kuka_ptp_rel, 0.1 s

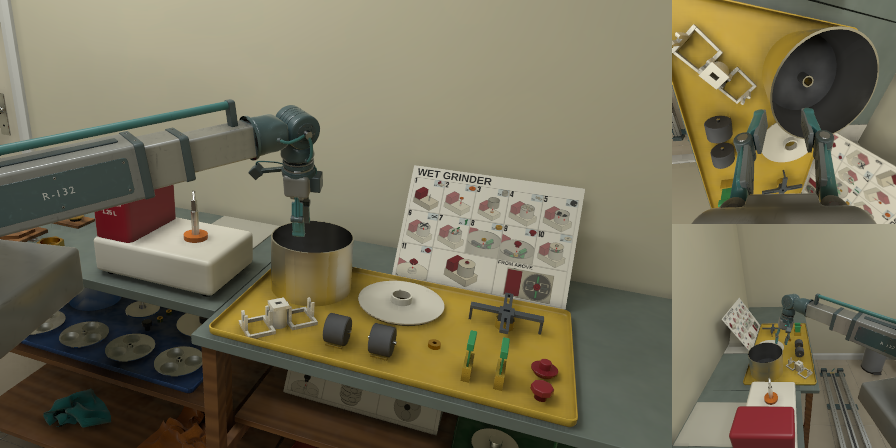R joints -42 97 55 106 9 -87 -136, 515 464 205, 2 23 -97, 3 97 24, 40. Torso joints 636. Base. Camera 722 -640 654, -11 92 -37, 99 14 5

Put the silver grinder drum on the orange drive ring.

PTP_REL {A1 -0.04, A2 -0.56, A3 -0.4, A4 -0.5, A5 -0.01, A6 0.55, A7 -0.06}
